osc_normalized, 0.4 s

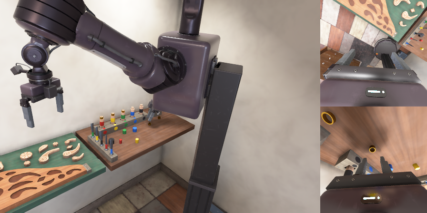R 349 -441 59, 28 19 -94, -58 82 0, 39. L 426 306 400, 0 0 -100, 0 -100 0, 110. Base. Camera -122 764 765, 28 -86 -43, -93 -36 9

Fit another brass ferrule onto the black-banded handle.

[-0.032, -0.036, -0.035, 0.000, 0.000, 0.000, 0.28, 0.000, -0.003, 0.001, 0.000, 0.000, 0.000, -1.00, 0.000, 0.000, 0.000]
